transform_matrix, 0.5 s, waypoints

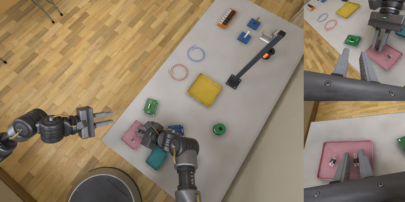R 542 46 827, -13 72 -68, 98 18 0, 18. L 500 153 975, 72 -46 -52, -69 -54 -48, 23. Camera 461 -78 1713, 25 18 -95, 60 -80 1
right matrix: -0.123 0.983 -0.133 0.542 0.671 0.182 0.718 0.046 0.731 -0.001 -0.683 0.827; gripper: 0.018
left matrix: 0.059 -0.688 0.724 0.500 -0.706 -0.541 -0.457 0.153 0.705 -0.484 -0.518 0.975; gripper: 0.023

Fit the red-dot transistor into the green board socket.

right matrix: -0.124 0.984 -0.131 0.542 0.672 0.180 0.719 0.047 0.731 0.001 -0.683 0.817
left matrix: 0.061 -0.688 0.723 0.500 -0.705 -0.542 -0.456 0.153 0.706 -0.482 -0.518 0.975
